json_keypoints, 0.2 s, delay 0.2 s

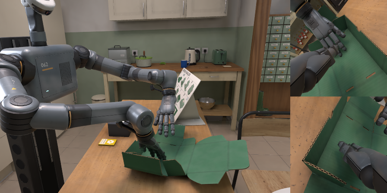R 571 -98 29, -8 -35 -93, 20 91 -36, 29, tips 58 103 74, 33 143 96, 6 155 99, -22 144 97. L 605 144 101, 13 20 -97, -10 98 19, 28, tips 58 -103 74, 33 -143 96, 6 -153 101, -22 -141 101. Base. Camera 834 -729 522, -35 89 -30, 93 36 -3
{"right": {"points": [580.6, -56.1, 140.7, 566.3, -120.3, 37.4, 576.4, -75.5, 19.9], "thumb": [58.0, 103.0, 74.3], "index": [33.3, 142.5, 96.1], "middle": [5.6, 154.8, 98.8], "ring": [-21.8, 143.9, 96.9]}, "left": {"points": [589.9, 120.3, 217.6, 602.7, 167.5, 105.5, 607.5, 120.5, 96.5], "thumb": [57.6, -103.2, 73.8], "index": [33.3, -142.9, 96.1], "middle": [5.6, -152.6, 101.5], "ring": [-21.5, -141.2, 101.0]}, "base": [0.0, 0.0, 0.000]}

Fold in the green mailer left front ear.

{"right": {"points": [582.6, -53.2, 129.1, 566.7, -116.2, 26.8, 573.5, -85.8, 12.7], "thumb": [58.0, 102.8, 74.2], "index": [33.2, 142.3, 95.9], "middle": [5.6, 146.8, 107.8], "ring": [-21.8, 144.0, 96.9]}, "left": {"points": [560.1, 135.2, 217.3, 566.7, 170.3, 100.3, 584.5, 125.7, 97.8], "thumb": [58.5, -102.6, 74.3], "index": [33.2, -142.8, 96.3], "middle": [5.6, -152.9, 101.0], "ring": [-21.5, -144.3, 96.9]}}
